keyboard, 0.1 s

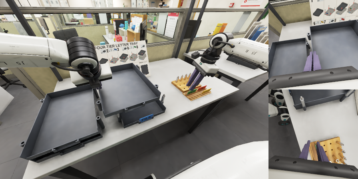R 344 357 438, -8 100 4, 1 -4 100, 28. L -181 294 362, -22 81 54, 92 -1 39, 3. Base. Head -21 41. Camera 457, 0 66 75, 100 0 0

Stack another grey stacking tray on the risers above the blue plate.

R> d13 f4 w8 q5 l1 L> d18 r1 w7 x3
